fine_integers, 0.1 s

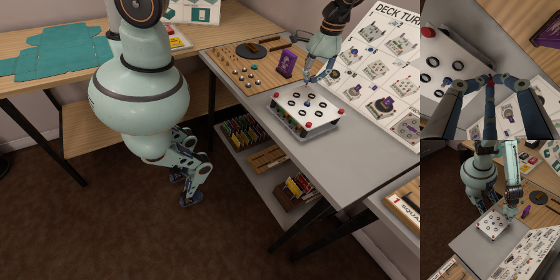R 419 -254 891, 1 0 -100, 99 15 1, 9, tips 0 -11 147, 12 7 146, -11 7 147. Base. Camera -160 -632 1278, 30 56 -77, 89 -45 2
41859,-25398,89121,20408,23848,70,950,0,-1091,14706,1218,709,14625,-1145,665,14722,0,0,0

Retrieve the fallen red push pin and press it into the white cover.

41737,-25469,89020,20403,23833,63,0,0,372,13956,-480,-293,13616,704,-570,13512,-5,-4,0
